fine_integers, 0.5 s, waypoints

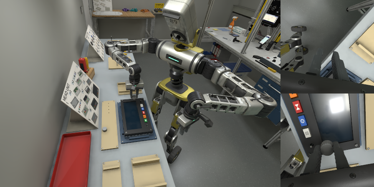R 336 -113 979, 0 0 -100, 81 -58 0, 26. L 379 290 1032, 0 0 -100, 98 -20 0, 21. Base. Camera 877 424 1645, -57 -51 -64, -70 72 5
33580,-11326,97852,-27916,-14323,-41,2612,37936,28997,103222,-24277,-19922,3,2097,0,0,0

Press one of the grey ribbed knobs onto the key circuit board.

28565,-9601,94904,-27880,-14309,50,0,37940,29015,103226,-24279,-19923,-4,2097,6,-7,-3
